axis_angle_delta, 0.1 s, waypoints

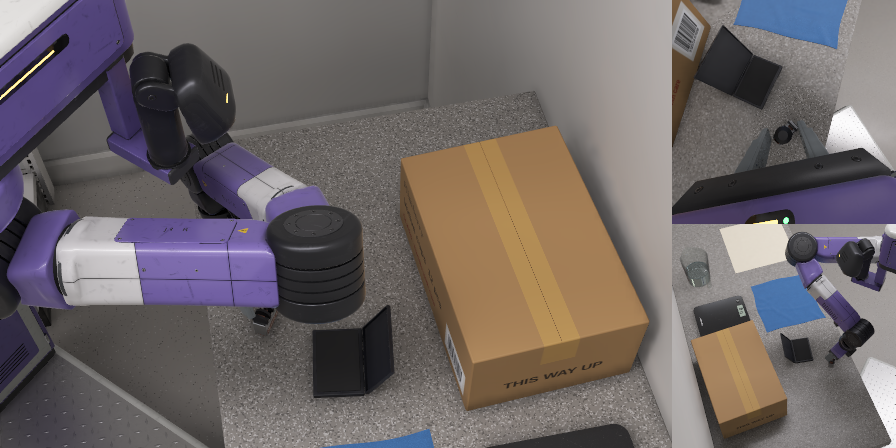R 454 279 984, 33 -10 -94, -28 -96 0, 46. Camera 1047 -293 2317, -35 45 -82, 82 57 -4

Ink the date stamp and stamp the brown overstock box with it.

position: 0.1 0.0 -0.2; rotation: 0.39 0.82 0.41 0.7
